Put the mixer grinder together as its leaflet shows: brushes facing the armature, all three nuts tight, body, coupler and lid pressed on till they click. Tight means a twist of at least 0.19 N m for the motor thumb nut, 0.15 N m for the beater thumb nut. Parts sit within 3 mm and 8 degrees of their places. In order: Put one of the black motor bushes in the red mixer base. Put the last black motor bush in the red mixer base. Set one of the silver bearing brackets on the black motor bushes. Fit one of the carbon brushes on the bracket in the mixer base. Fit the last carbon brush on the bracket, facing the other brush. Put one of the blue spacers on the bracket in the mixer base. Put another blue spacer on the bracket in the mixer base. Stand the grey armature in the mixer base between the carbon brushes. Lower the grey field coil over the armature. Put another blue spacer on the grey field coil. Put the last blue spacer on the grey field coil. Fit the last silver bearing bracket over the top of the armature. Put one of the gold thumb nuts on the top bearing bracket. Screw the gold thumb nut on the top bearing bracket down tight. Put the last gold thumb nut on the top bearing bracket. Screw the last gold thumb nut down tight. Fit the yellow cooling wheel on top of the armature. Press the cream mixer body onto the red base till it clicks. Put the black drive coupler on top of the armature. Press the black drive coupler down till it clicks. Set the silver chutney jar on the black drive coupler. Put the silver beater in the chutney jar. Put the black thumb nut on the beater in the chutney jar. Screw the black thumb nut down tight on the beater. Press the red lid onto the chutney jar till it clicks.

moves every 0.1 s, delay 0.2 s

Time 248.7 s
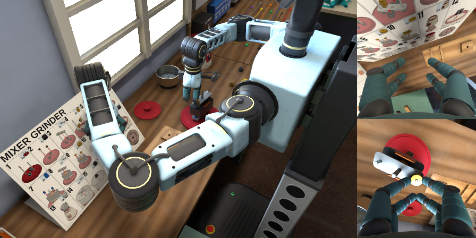C545 R515669448500600499478499402018t518483630i519518630m481507627r481493627e565625506 L448652386501600500576500565043t519530631i519470631m481471631r481530631e482610319

hold
R501499500500498500500t500501499i500497499m500501500r500499500
R501499499499494500500t500501500i500499500m500497499r500503499
R501499497499480500500t500498500i500502500m500499499r500501499
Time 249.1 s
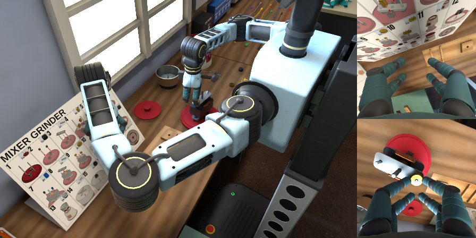C545 R515669448500600500478500403020t518482631i519518631m481511629r481489629e564625505 L448652386501600500576500565043t519530631i519470631m481471631r481530631e482610319

R501499493500459501500t500496500i500504500m500502500r500498500
R503500490500440501500m500503500r500497500
R505500489500428500500
R507500490500424500500i500500499m500507501r500493501
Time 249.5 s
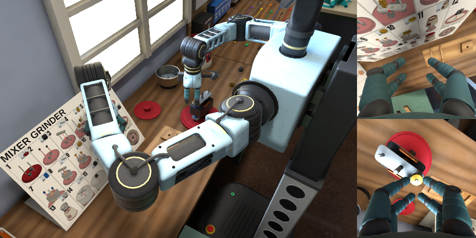C545 R514669447500600500503500400025t518479631i519521631m481511628r481489628e564624505 L448652386501600500576500565043t519530631i519470631m481471631r481530631e481610319

R509499491500423500500i500499500m500508502r500492502
R510499492500423500500i500500501m500508502r500492502
R512500494500422500500i500501501m500506502r500494502
R513500497500422500500m500504501
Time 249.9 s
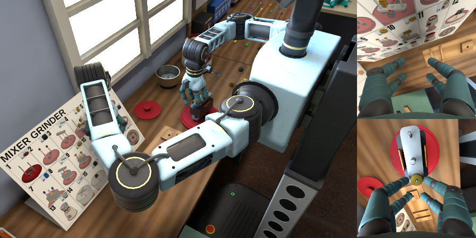C545 R516669444500600500576500435027t518478631i519522631m481517630r481482630e562622505 L448652386501600500576500565043t519530631i519470631m481471631r481530631e482610319

R514499500500422500500
R512499501500437500500t500504500i500494499m500496500r500505500
R507499501500464500500i500494500r500505500
R501500500500500500500
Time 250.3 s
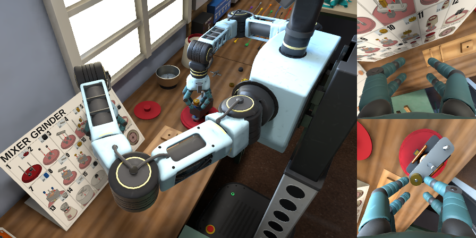C545 R520669443500600500599500514028t518478631i519522631m481522631r481478631e563620505 L448652386501600500576500565043t519530631i519470631m481471631r481530631e481610319

R495500499500534500500t501500500i500498500m500499500
R492500500500558500500t500503499i500494497m500495498r500506498
R490500501500571500500t500506498i500489496m500491497r500510496
R490500503500576501500t500508497i500488495m500490496r500511495
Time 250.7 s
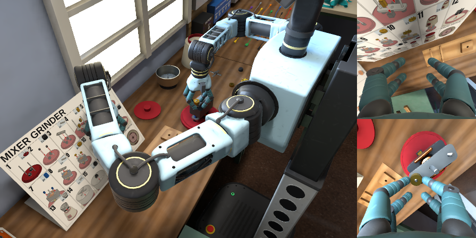C545 R520669443500600500599500514022t519480631i519519632m481517631r481483631e563619506 L448652386501600500576500565043t519530631i519470631m481471631r481530631e481610319

R490499505500577501500t500509498i500487496m500491497r500509497
R492499508500577501500t500508498i500486495
R494499510500578500500
R496499511500578500500
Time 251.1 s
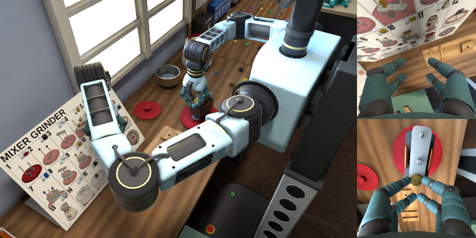C545 R516669444500600500578500437019t519482630i519518631m481508627r481494627e562621504 L448652386501600500576500565043t519530631i519470631m481471631r481530631e481610319

R498499512500578500500i500487496m500498500r500501500
R500499510500563500500t500504499i500493498m500499500
R501500506500537500500t501500500i500500499m500500499r500500499
R501500500500501500500t500498500i500502500m500502500r500498500
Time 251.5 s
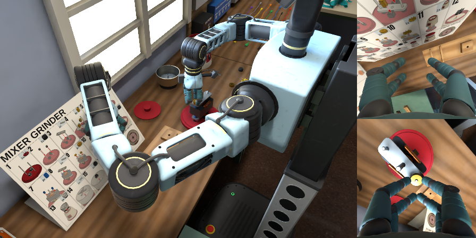C545 R515669447500600500505500400019t518482631i519518631m481508628r481494628e563623505 L448652386501600500576500565043t519530631i519470631m481471631r481530631e482610319

R501499495500466500500t500496500i500504500m500504500r500496500
R502499491500441500500t500496500m500504500r500496500
R504499489500429500500t500498500i500502500m500506501r500494501
R507500489500424500500m500508502r500491502
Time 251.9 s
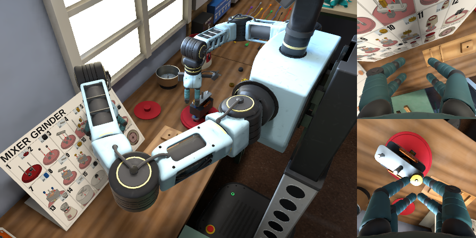C545 R514669447500600500504500400025t519479631i519521631m481510628r481491628e564624505 L448652386501600500576500565043t519530631i519470631m481471631r481530631e482610319

R509500490500423501500m500508503r500490503
R511500492500422501500m500507502r500491502
R512500495500422500500m500505502r500494502
R513499497500423500500
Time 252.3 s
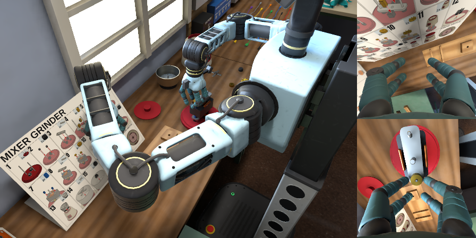C545 R516669444500600500576500435028t519478631i519522631m481518630r481483630e562622504 L448652386501600500576500565043t519530631i519470631m481471631r481530631e482610319

R513499500500423500500m500502501
R512499501500437500500t500504500i500495500m500496500r500504500
R507500501500463500500
R501499500500499500500t500504500i500495500r500505500
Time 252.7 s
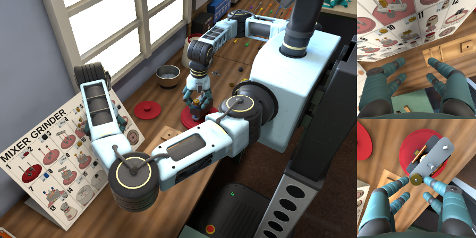C545 R520669443500600500599500513028t519478631i519522631m481521631r481478631e563620505 L448652386501600500576500565043t519530631i519470631m481471631r481530631e481610319

R496500499500534500500t500501499i500497499m500497499r500502499
R492500499500558500500t500504499i500493497m500493498r500506498
R490500501500571500500t500507497i500488495m500489496r500510496
R490499503500576500500r500510496
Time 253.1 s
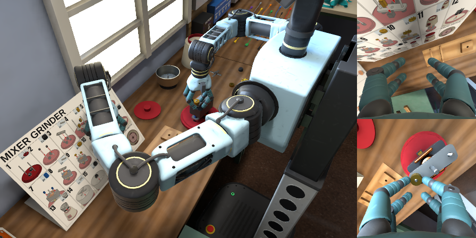C545 R520669443500600500599500514021t519481631i519518631m481517631r481483631e563619506 L448652386501600500576500565043t519530631i519470631m481471631r481530631e481610319

R490499506500578500500t500508498i500487496m500492497r500508497
R492499508500578500500
R494499510500578500500
R496500511500577500500r500502500
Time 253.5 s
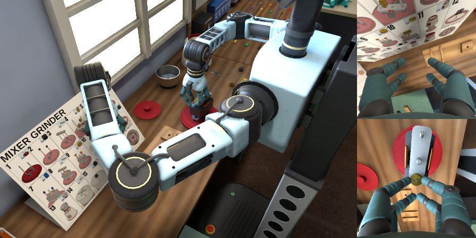C545 R516669444500600500578500437018t519483630i519517631m481507627r481492627e562621504 L448652386501600500576500565043t519530631i519470631m481471631r481530631e481610319

R498500512500578500500
R500500511500565500500t500507498i500488496m500499500r500501500
R501500507500543500500t500506498i500489496m500500501
Rt500505498i500490496m500501500r500499500
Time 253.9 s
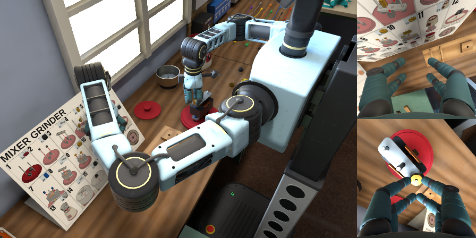C545 R515669447500600500505500400018t518483630i519517631m481507627r481493627e563623505 L448652386501600500576500565043t519530631i519470631m481471631r481530631e482610319

Ri500491497m500501501r500498501
Rt500504499m500502500
Rt500505498i500490496m500499500r500500501
R501499500500499501500i500491497r500501499
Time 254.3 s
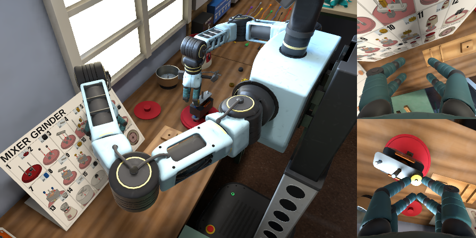C545 R515669448500600500478500402019t518482630i519517631m481508628r481492628e564625505 L448652386501600500576500565043t519530631i519470631m481471631r481530631e481610319

R501500500500496501500t500502499i500497499m500499499r500501499
R501500499500489500500t500499500i500501500m500501500r500499500
R501500496500470500500t500497500i500504500m500504500r500496500
R501500492500450500500t500496500i500504500m500505501r500495501
R503501490500434500500
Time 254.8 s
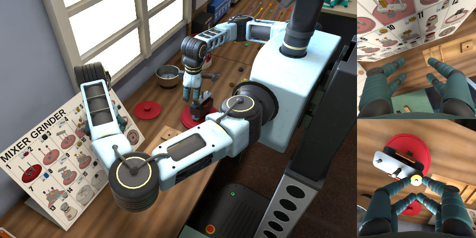C545 R515669448500600500482500402020t518482630i519518631m481508628r481492628e565625505 L448652386501600500576500565043t519530631i519470631m481471631r481530631e481610319

R505501489500427500500t500499500m500508501r500494501
R508501490500425501500t500500501m500509502r500492502
R510500491500424501500m500508502r500492502
R512500493500424501500t501499501m500506502r500494502
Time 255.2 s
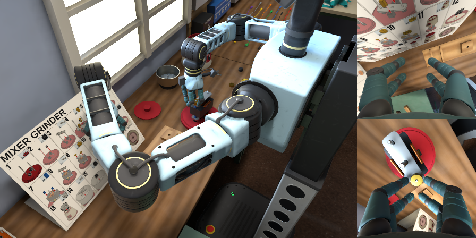C545 R515669445501600500542500409027t518478630i519522631m481513628r481487628e563623505 L448652386501600500576500565043t519530631i519470631m481471631r481530631e481610319

R512500495500428500500r500496501
R509500497500447500500
hold
R503500500500487500500m500501500
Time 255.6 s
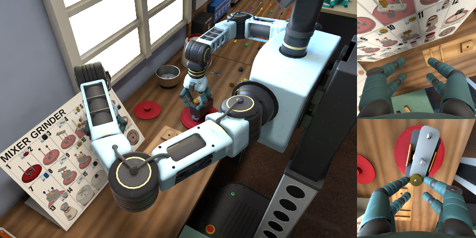C545 R518670443500600500595500469028t519478631i519522631m481521631r481479631e562621505 L448652386501600500576500565043t519530631i519470631m481471631r481530631e481610319

hold
hold
hold
hold
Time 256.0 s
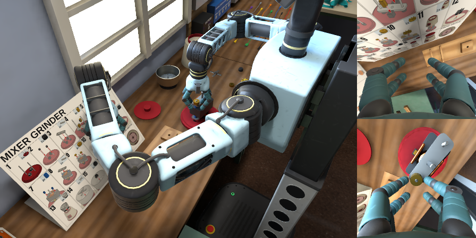C545 R519670443500600500600500495028t519477631i519522631m481522631r481478631e563620505 L448652386501600500576500565043t519530631i519470631m481471631r481530631e481610319

Rt500506499i500495500m500496500r500504500
hold
Rt500505500i500499500m500496500
R501499501t500499500i500500499m500496500r500504500
Rm500496500r500504500
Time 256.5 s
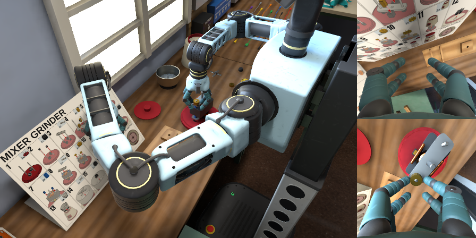C545 R519670443500600500600500495024t519481631i519522632m481519631r481481631e563620505 L448652386501600500576500565043t519530631i519470631m481471631r481530631e481610319

Rt500504499i500493498m500496499r500503499
Rt500514495i500478493m500483493r500516493
Rt500523490i500464483m500470483r500529484
Rt500520491i500471486m500476487r500524487
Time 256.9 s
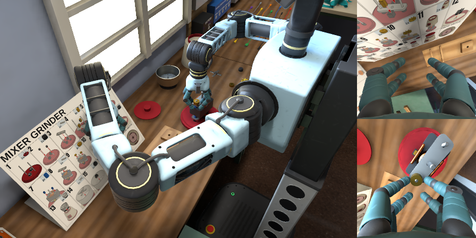C545 R519669443500600500600500495024t519482631i519522631m481515630r481485630e563620505 L448652386501600500576500565043t519530631i519470631m481471631r481530631e481610319

Rt500521490i500470484m500482489r500518489
Ri500470484
hold
R501499500500504500500
R500499500500510500500
R499499500500516500500
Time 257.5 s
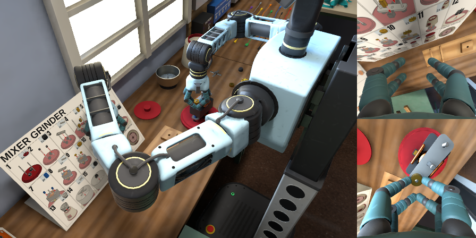C545 R519670443500600500600500495016t519484630i519517630m481505626r481495626e563620505 L448652386501600500576500565043t519530631i519470631m481471631r481530631e481610319

R499499500500519500500t500522490i500468483m500481488r500519488
R499499501500520500500
R498499501500520500500
R498499501500521501500
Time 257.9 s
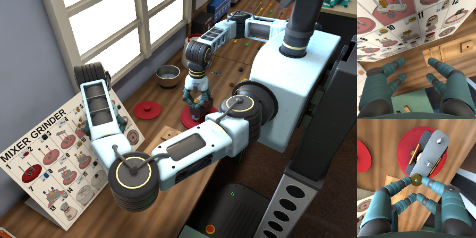C545 R518670443500600500598500480016t519484630i519517630m481505626r481495626e562620505 L448652386501600500576500565043t519530631i519470631m481471631r481530631e482610319

R498499501500521501500
R499499501500518501500
Rt500521490i500469483m500482489r500518489
hold
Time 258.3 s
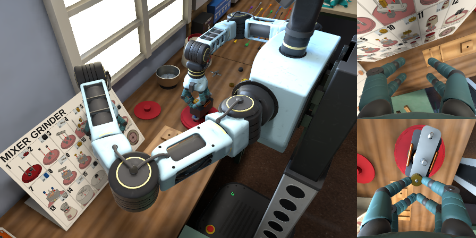C545 R517670443500600500591500458016t519484630i519517630m481505626r481495626e562621505 L448652386501600500576500565043t519530631i519470631m481471631r481530631e482610319

R501499500500502500500
hold
hold
R501499500500506500500
R500499501500512500500
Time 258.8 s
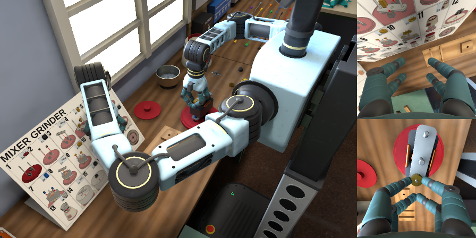C545 R517670443500600499588500452016t518484630i519517630m481505626r481495626e562621505 L448652386501600500576500565043t519530631i519470631m481471631r481530631e482610319

R499499501500516500500
R499499502500518500500
R499499502500518500500
R499499502500518500500
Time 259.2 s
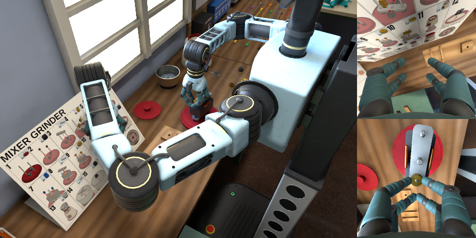C545 R516670444500600499583500444016t518484630i519517630m481505626r481495626e562622505 L448652386501600500576500565043t519530631i519470631m481471631r481530631e482610319

R500499501501513500500
hold
hold
R501499500
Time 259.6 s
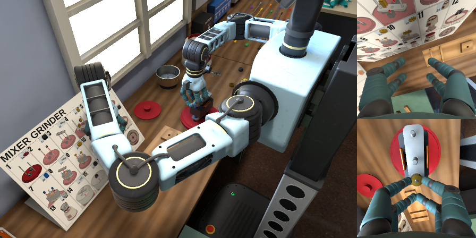C545 R516670444500600499571499430016t518484630i519517630m481505626r481495626e562622505 L448652386501600500576500565043t519530631i519470631m481471631r481530631e482610319

hold
hold
R501499500500505500500
R500499501500509500500
R500499501500513500500t501521491i499469483
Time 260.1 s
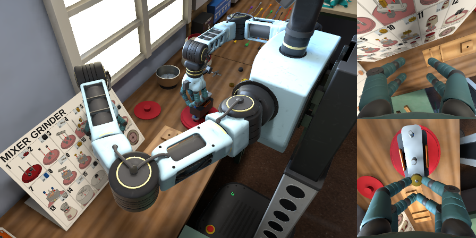C545 R516670444500600500570500429016t518484630i519517630m481505626r481495626e562622504 L448652386501600500576500565043t519530631i519470631m481471631r481530631e482610319

R500499501500513500500i499469483
R500499501500510501500i499469483
Ri498469483
Ri498470484r500518490
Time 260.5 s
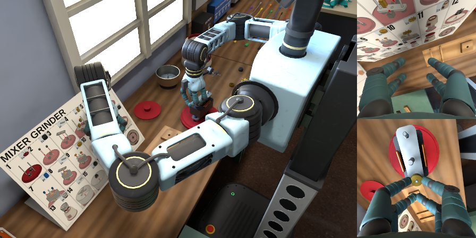C545 R515670445500600500561500421017t518484630i519517630m481505626r481495626e562622504 L448652386501600500576500565043t519530631i519470631m481471631r481530631e482610319

R501499500500502500500t501520491i498470484
Ri498470484m500483490r500517490
Ri498470484
Ri498470484r500517490
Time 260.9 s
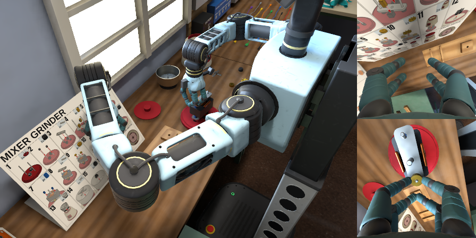C545 R515670445500600500558500419017t518484630i519517630m481505626r481495627e563622504 L448652386501600500576500565043t519530631i519470631m481471631r481530631e482610319

Rt500510497i499484494m500491496r500509496
Rt499500500i500501500m500500499r500500501
Rt500498500i500502500m500502500r500498500
Rt500496500i500504500m500504500r500496500
Rt501496500i500504500m500503500r500496500
Ri500503500r500497500
Rt500499500i500501500m500508502r500492502
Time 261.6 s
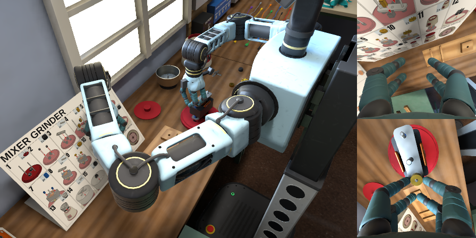C545 R515669445500600500558500418023t518480631i519520631m481508627r481492627e562622504 L448652386501600500576500565043t519530631i519470631m481471631r481530631e482610319

Rt500499500m500510503r500491503
Rm500510503r500490503
Rm500507502r500493502
Rm500505501r500495501
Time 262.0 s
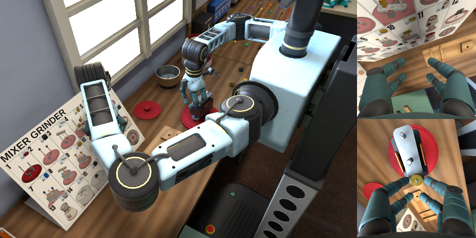C545 R515669445500600500557500418028t518478631i519522631m481516629r481484629e562622504 L448652386501600500576500565043t519530631i519470631m481471631r481530631e482610319

Rm500503501
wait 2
R502500500500496500500
R502500499500489500500
R505499497500469500500
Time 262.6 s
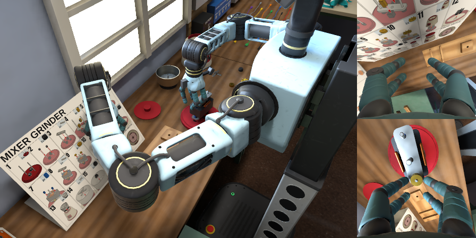C545 R515669445500600500557500418028t518478631i519522631m481522631r481478631e562622504 L448652386501600500576500565043t519530631i519470631m481471631r481530631e481610319

R507499495500449500500
R510499495500434500500
R511499495500431500500
R509499497500448500500
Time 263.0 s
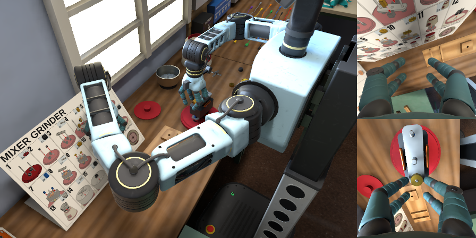C545 R516669444500600500577500436028t518478631i519522631m481522631r481478631e562622504 L448652386501600500576500565043t519530631i519470631m481471631r481530631e481610319

hold
R504500500
hold
hold
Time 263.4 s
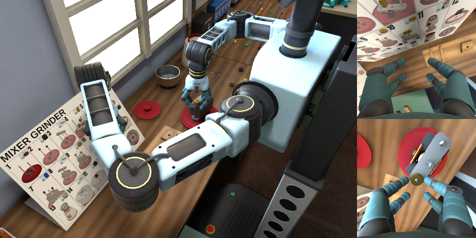C545 R519669443500600500600500492028t518478631i519522631m481522631r481478631e562620505 L448652386501600500576500565043t519530631i519470631m481471631r481530631e481610319

hold
Rt500504500i500496500m500495500r500504500
R502500500
Rt500504500
Rt500504500i500496500m500495500r500504500
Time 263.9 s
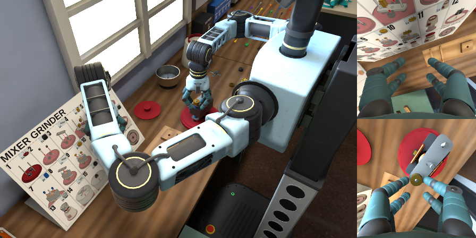C545 R519669443500600500600500495025t518479631i519521631m481520631r481479631e563620505 L448652386501600500576500565043t519530631i519470631m481471631r481530631e481610319

R500500500500506500500t500499500i500496500r500504500
R499500500500512500500t500501500i500501500m500499500r500501500
R498500500500518501500t500511496i500484494m500485494r500515494
R498500501500520501500t500522490i500470484m500471483r500528484
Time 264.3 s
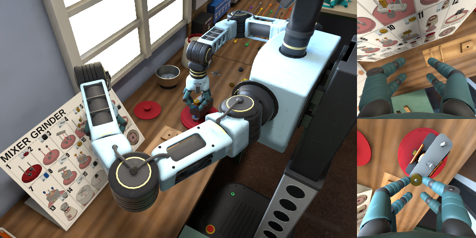C545 R519669443500600500600500492021t518481631i519518631m481515631r481484631e563620505 L448652386501600500576500565043t519530631i519470631m481471631r481530631e481610319

R498500501499520501500t500528485i500461475m500464475r500535476
R498500501499520500500t500525487i500463478m500475483r500524484
R498499501500521500500i500464479m500477485r500523486
R499499501500520500500t501523488i500465479r500522486
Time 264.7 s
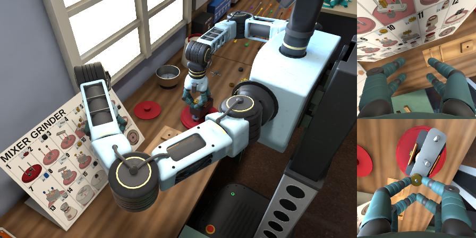C545 R518670443500600500596500472017t518484630i519517630m481504626r481495626e562621505 L448652386501600500576500565043t519530631i519470631m481471631r481530631e481610319

R499499501500515500500t501523489i500465480m500478486
Ri500466481r500521487
hold
Rt501522490i500467482m500479487r500520488
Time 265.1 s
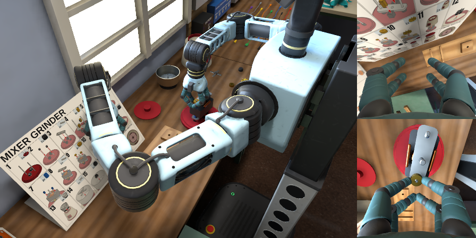C545 R517670443500600500589499454017t518484630i519517630m481505627r481494626e562621505 L448652386501600500576500565043t519530631i519470631m481471631r481530631e482610319

Rm500480487
Rt501521490
R501499500500503501500t501521491i499468483m500481488r500519489
R500499500500508501500t501520491
R500499501500512500500
R499499501500515500500
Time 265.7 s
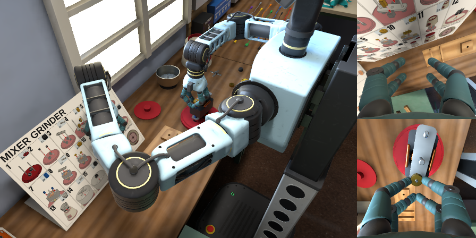C545 R517670443500600499588499452017t518484630i519517630m481504627r481494627e562621505 L448652386501600500576500565043t519530631i519470631m481471631r481530631e482610319

R500499501500513500500
R500499501501509500500
hold
Ri499469483m500482489r500518489
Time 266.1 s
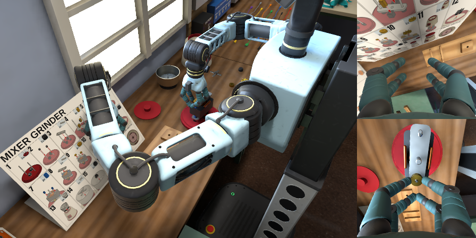C545 R516670444500600499581499441017t518484630i519517630m481504627r481494627e562622504 L448652386501600500576500565043t519530631i519470631m481471631r481530631e482610319

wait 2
Rt501510496i499483493m500490495r500510495
Rt500499500i500499500m500499500r500500501
Rt500498500i500502500m500502500r500498500
Rt500496500i500504500m500504500r500496500
Rt500497500i500504500
Rm500503500r500497500
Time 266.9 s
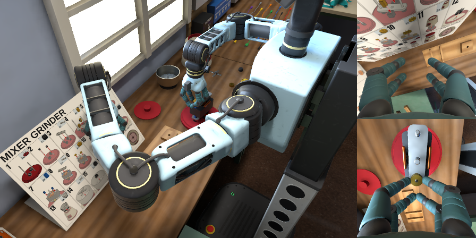C545 R516669444500600500579500438021t518482630i519519631m481506628r481493628e562622504 L448652386501600500576500565043t519530631i519470631m481471631r481530631e482610319

Ri500501500m500508501r500494501
Rm500510503r500491503
Rt501499501m500510503r500491503
Rm500508502r500492502
